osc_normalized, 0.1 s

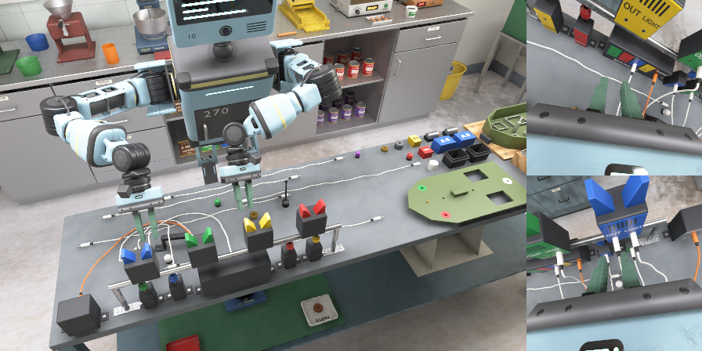R 623 -334 193, 61 -2 -79, -3 -100 1, 21. L 565 -60 155, 63 -6 -77, 15 -97 19, 21. Base. Camera 1267 -195 952, -70 19 -69, 29 96 -3

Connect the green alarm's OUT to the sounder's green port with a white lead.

[-0.051, 0.059, 0.013, 0.000, -0.003, -0.058, 0.62, 0.022, 0.123, -0.002, 0.018, 0.006, 0.105, 0.61, 0.000, 0.000, 0.000]
